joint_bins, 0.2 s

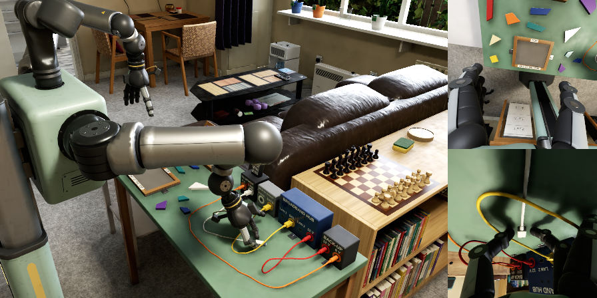R joints 97 42 -130 119 -72 -35 127, 477 -325 19, 32 -35 -88, 75 66 1, 26, tips 0 -23 145, 23 100 132, 0 21 147, -23 102 129. L joints 148 47 -130 128 -74 33 -108, 413 255 300, 0 0 -100, 0 -100 0, 126, tips 0 76 145, 23 -74 147, 0 -74 147, -23 -74 147. Torso joints 689. Base. Camera -177 -974 857, 55 68 -49, 78 -63 0

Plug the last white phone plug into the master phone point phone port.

128 128 128 128 128 128 128 35 128 129 128 128 128 128 128 127 128 128 128 128 128 128 128 128 128 128 128 255 128 128 128 128 128 128 128 128 128 128 128 128 128 128 128 128
